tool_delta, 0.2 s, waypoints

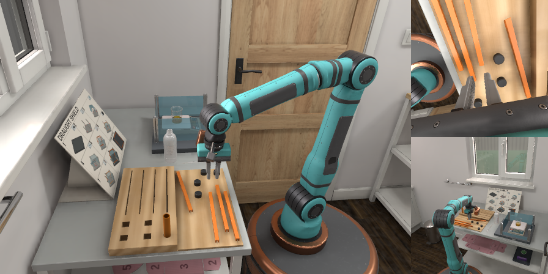R 42 677 900, 0 100 0, -100 0 -9, 19. Base. Camera 1572, 1 50 87, 100 -2 0

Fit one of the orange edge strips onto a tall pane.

R534502509500501500500 B500500500
